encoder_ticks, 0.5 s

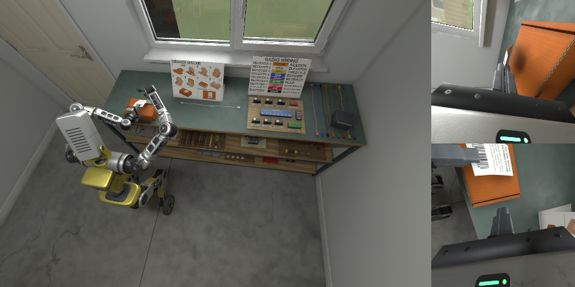R joints 125 37 -107 80 -59 75 -54, 538 -146 171, 27 34 -90, 95 3 30, 0. L joints 121 5 -111 111 -138 89 26, 506 -31 139, 96 3 -27, -27 -1 -96, 0. Torso joints 270. Base. Camera -231 -806 1233, 42 12 -90, 18 -98 -5
3472,2469,828,2955,1377,2898,1431,0,3424,2101,789,3309,479,3062,2346,0,270,0,0,2048

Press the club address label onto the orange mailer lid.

3445,2199,763,2789,1296,2880,1529,0,3383,2077,756,3325,439,3088,2398,0,270,0,0,2048
